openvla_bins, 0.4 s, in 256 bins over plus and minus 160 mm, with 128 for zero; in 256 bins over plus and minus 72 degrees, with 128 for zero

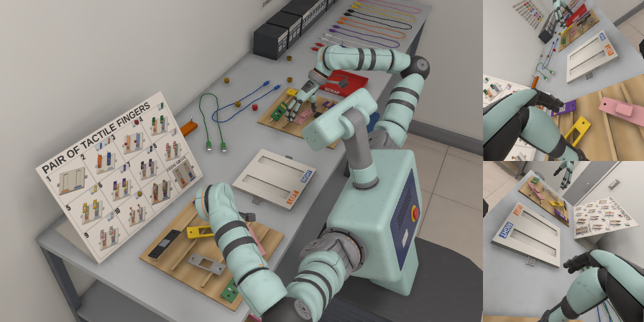R 203 -155 1464, -1 73 68, -86 34 -39, 81, tips 13 -10 103, 18 89 104, 3 90 105. L -47 151 1128, -1 74 68, 2 68 -74, 81, tips 13 10 103, 18 -89 104, 3 -90 105. Base. Camera 1847, 1 -74 -68

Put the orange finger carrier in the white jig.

89 130 133 127 138 138 170 128 141 129 128 115 129 128 115 128 128 128 128 128 128 128 255 128 128 128 128 128 128 128 128 128 128 128 128
